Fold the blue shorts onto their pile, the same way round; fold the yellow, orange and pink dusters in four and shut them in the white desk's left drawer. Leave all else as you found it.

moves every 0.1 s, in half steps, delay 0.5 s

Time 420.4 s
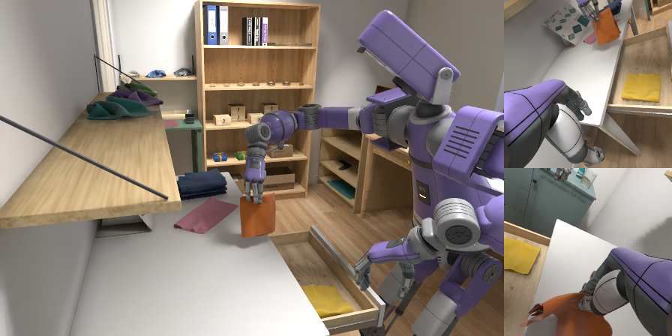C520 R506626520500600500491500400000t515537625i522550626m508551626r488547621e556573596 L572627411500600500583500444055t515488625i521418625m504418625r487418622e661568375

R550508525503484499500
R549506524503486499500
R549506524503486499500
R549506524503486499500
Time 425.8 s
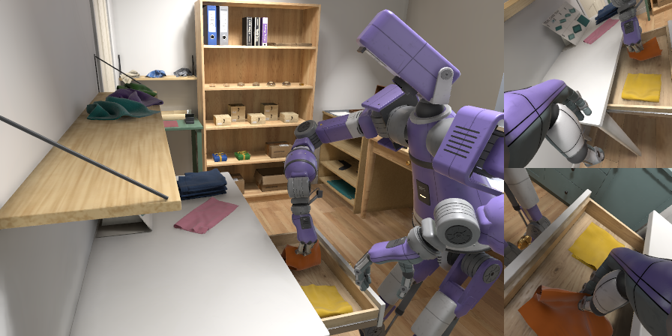C520 R547673514493595530525531408000t515537625i522550626m508551626r488547621e555591588 L572627411500600500583500444055t515488625i521418625m504418625r487418622e661567375

R508524470506500501500e486516460
R507522472505500503500
R509520477503500502500
R507512481503500502500
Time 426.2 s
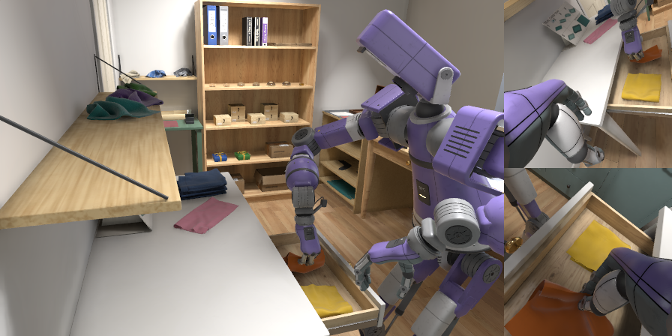C520 R548677509491594534525535410000t515537625i522550626m508551626r488547621e553595582 L572627411500600500583500444055t515488625i521418625m504418625r487418622e661567375

R506510482
R504510481504500500500
R507510481
R506508482502500501500
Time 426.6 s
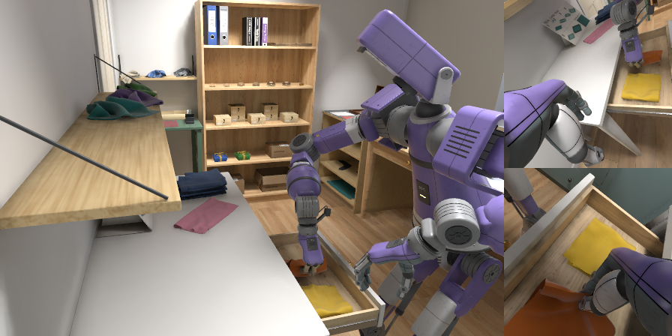C520 R549682503490592538524539411000t515537625i522550626m508551626r488547621e550598574 L572627411500600500583500444055t515488625i521418625m504418625r487418622e661567375

R504506489
R500502496
hold
hold
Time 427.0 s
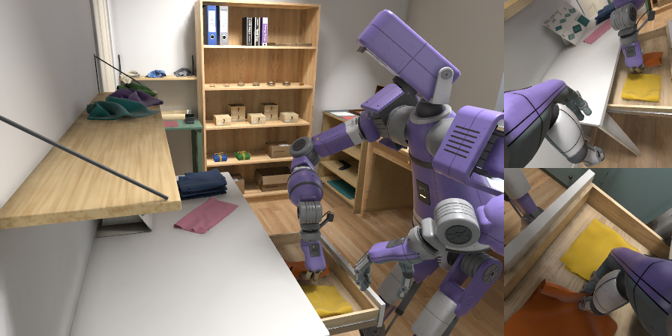C520 R551684500490591540524541412000t515537625i522550626m508551626r488547621e549601570 L572627411500600500583500444055t515488625i521418625m504418625r487418622e661567375

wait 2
R500500496502500501500
R502500492
R503500488502498501500
R502500489
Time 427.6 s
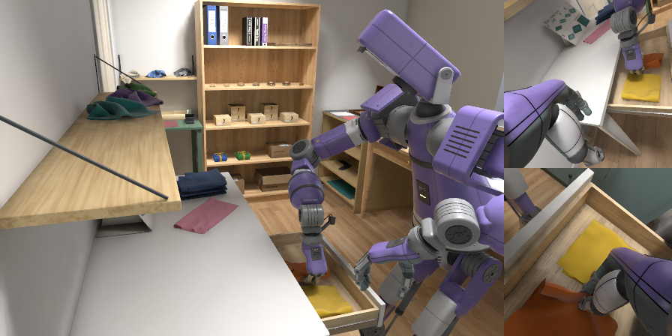C520 R551685498489591540524542412000t515537625i522550626m508551626r488547621e549602567 L572627411500600500583500444055t515488625i521418625m504418625r487418622e661567375

R501500494
hold
hold
R500498500498500499500t504538481r500501500
Rt503527488i498488495m496494496r499505501
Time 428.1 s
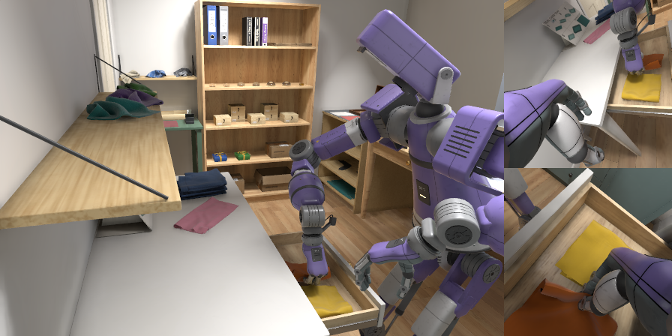C520 R551685496489590541524543413000t515537625i522550626m508551626r488547621e549603565 L572627411500600500583500444055t515488625i521418625m504418625r487418622e661567375

R500498500497500498500t501507496i499503498m496505498r499514501
R500498500497500498500t500493499i500513501m497512500r500516500
R500496500497500498500t501490500i500515500m499513500r500513500
Rt501488500i500513499m499511500
R500498500496500500500t500494500i500504499m499504500
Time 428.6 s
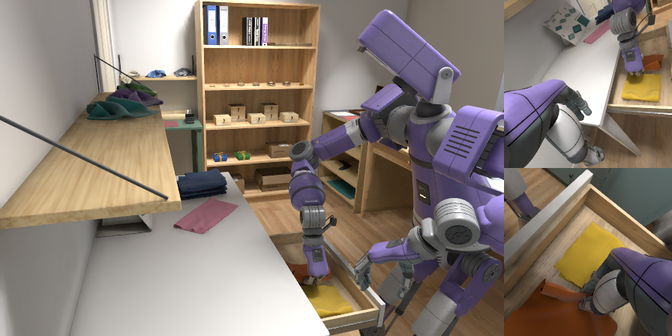C520 R552685495489591541524542413000t515537625i522550626m508551626r488547621e549603564 L572627411500600500583500444055t515488625i521418625m504418625r487418622e661567375

R500498500t500499500
R500498500497500498500
R501496498i500499500
R500498500
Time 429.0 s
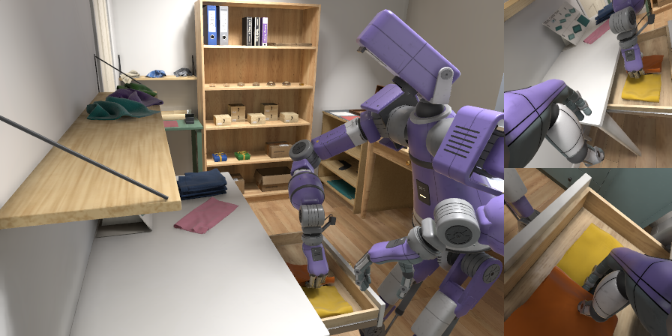C520 R552685495490592539525540412016t515532624i521563626m504563625r487563622e549603566 L572627411500600500583500444055t515488625i521418625m504418625r487418622e661567375

hold
hold
hold
R503498495496500500500
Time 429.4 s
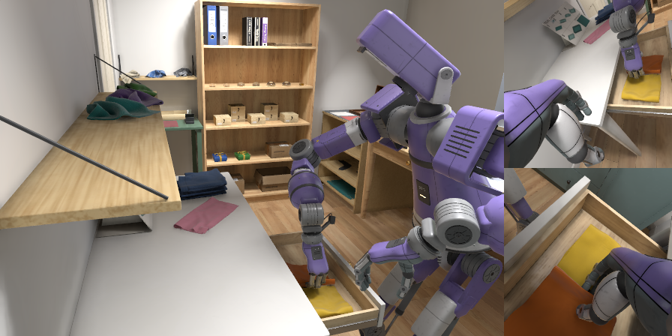C520 R552684495490593536525538411021t515529624i521565625m504565625r487565622e549602567 L572627411500600500583500444055t515488625i521418625m504418625r487418622e661567375

R505496487494502499500
R506496482494502499500
R506496482494500499500
R505496484494500499500
R506494482492500498500
R505490480489500498500
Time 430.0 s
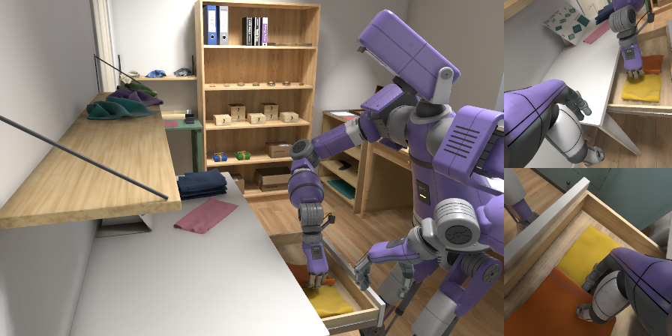C520 R552684494491593535525536410021t515529624i521565625m504565625r487565622e549602567 L572627411500600500583500444055t515488625i521418625m504418625r487418622e661567375

R505484480488500497500
R505480480486500496500
R507474481486500496500
R503460488486504496500
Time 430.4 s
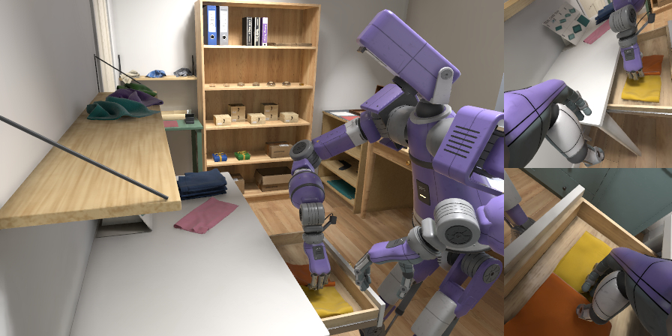C520 R553683491492595531525533409021t515529624i521565625m504565625r487565622e550603567 L572627411500600500583500444055t515488625i521418625m504418625r487418622e661567375

R497442498486510496500e498474531
R495432501485514498500
R496430502485514498500
R496434502486512496500
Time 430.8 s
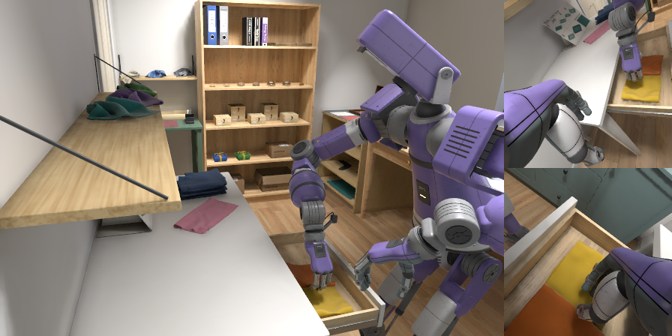C520 R554680487493597524525524406021t515529624i521565625m504565625r487565622e550603567 L572627411500600500583500444055t515488625i521418625m504418625r487418622e661567375

R495432501486512496500
R496432502486512496500
R496436502486512496500
R497458501
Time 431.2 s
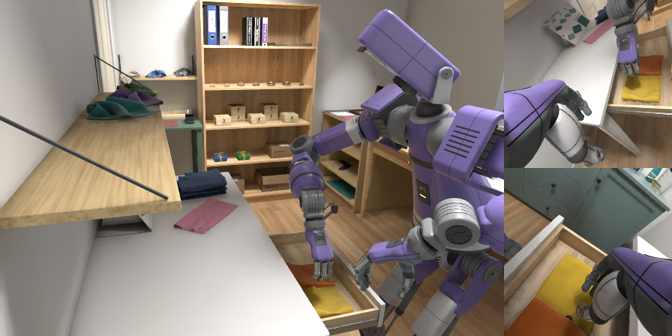C520 R554668485496599512519513403021t515529624i521565625m504565625r487565622e550598575 L572627411500600500583500444055t515488625i521418625m504418625r487418622e661567375

R500484500497504498500
hold
R500502500500500500500
hold
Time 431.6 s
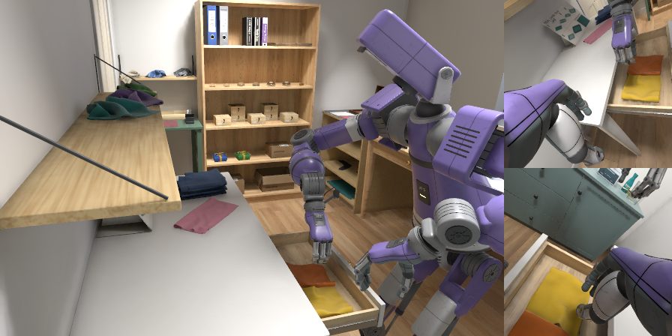C520 R553656485499600504512504401021t515529624i521565625m504565625r487565622e551594580 L572627411500600500583500444055t515488625i521418625m504418625r487418622e661567375

B500498500
B500493500
B500488500
B500483500
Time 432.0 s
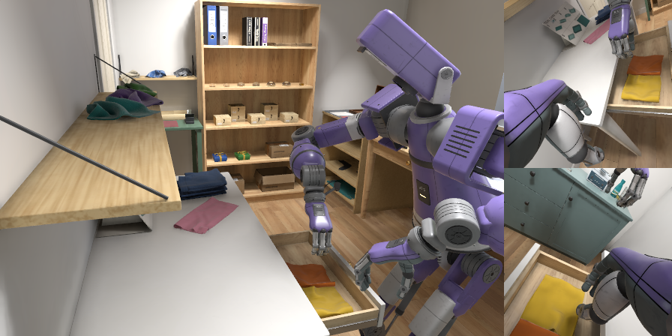C520 R553650485500600499508499400021t515529624i521565625m504565625r487565622e552593583 L572627411500600500583500444055t515488625i521418625m504418625r487418622e661567375

B500478500
B500474499
B500470499
R499500502 B500467500
B500464500
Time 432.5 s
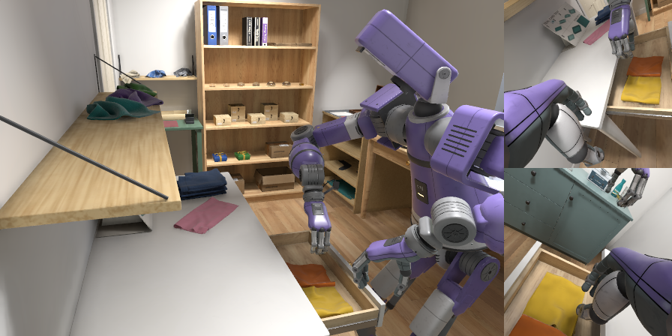C520 R552650488500600500508500400021t515529624i521565625m504565625r487565622e551593585 L571627414500600501583500444055t515488625i521418625m504418625r487418622e660567377

B500462500
B500461499
B501461499
B501461499
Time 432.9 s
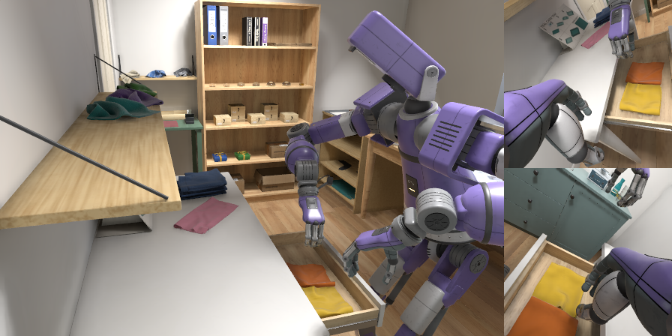C520 R549650500500600500508500400021t515529624i521565625m504565625r487565622e548593598 L568627427500600501583500444055t515488625i521418625m504418625r487418622e656567390

B500461500
B500463500
B500464500
B500467499
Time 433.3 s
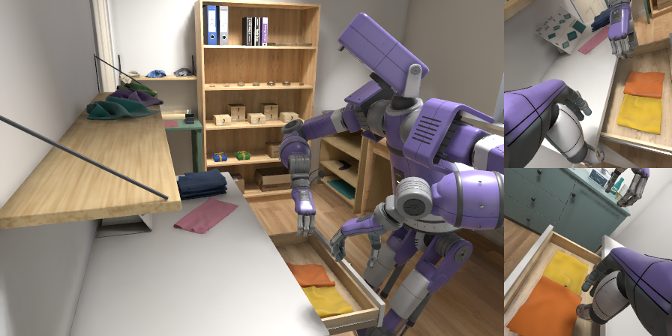C520 R545650514500600500508500400021t515529624i521565625m504565625r487565622e545593610 L564627440500600500583500444055t515488625i521418625m504418625r487418622e653567402

B500470499
B500474500
B500478500
B500482500
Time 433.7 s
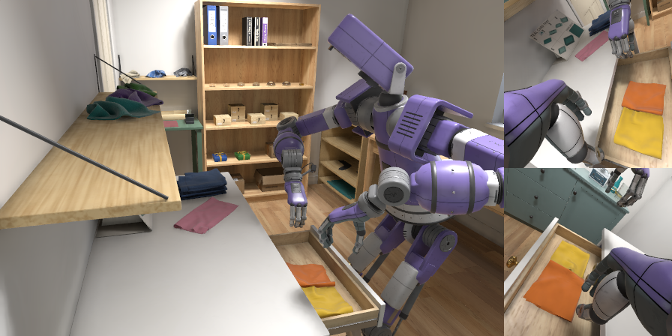C520 R541650529500600499508499400021t515529624i521565625m504565625r487565622e540593625 L559627455500600500583500444055t515488625i521418625m504418625r487418622e648567417

B500487500
B500492500
hold
hold
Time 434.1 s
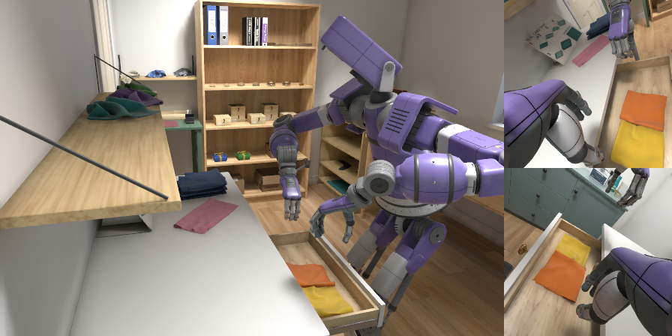C520 R537650542500600499508499400021t515529624i521565625m504565625r487565622e537593639 L556627468500600500583500444055t515488625i521418625m504418625r487418622e644567431

hold
hold
hold
R469500510500506500500t500495500i500504500m500504500r500505500
